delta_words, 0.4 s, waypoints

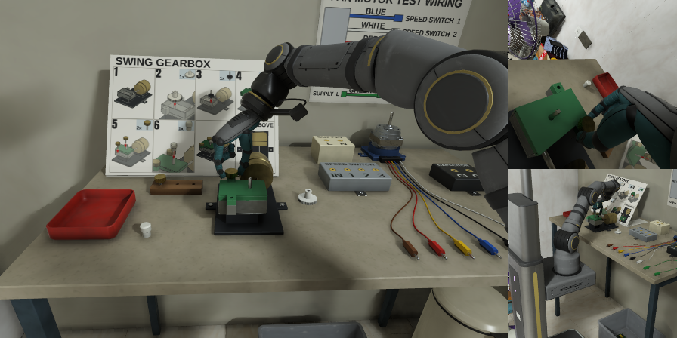R -33 241 499, 0 100 0, -93 0 -38, 13, tips 12 22 104, 13 56 106, 5 38 52. Base. Camera 1179, 2 42 91, 100 -4 0

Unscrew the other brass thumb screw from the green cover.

R right 1 cw 55 open 5t501497500i500503500m500500501 B500500500
